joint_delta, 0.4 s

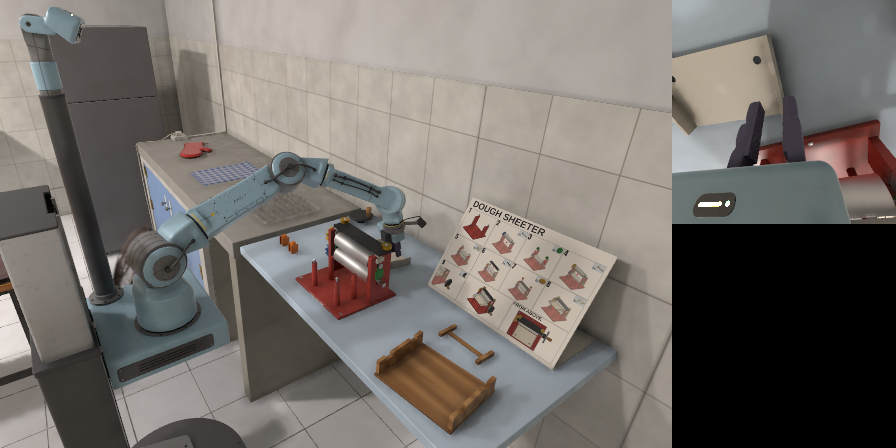R joints -8 65 -41 61 27 66 138, 757 -121 64, 20 -4 -98, -16 -99 1, 22. Torso joints 516. Base. Camera -100 -1003 752, 51 74 -44, 82 -57 1

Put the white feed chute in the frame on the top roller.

R498500501505508489502500 B500500500
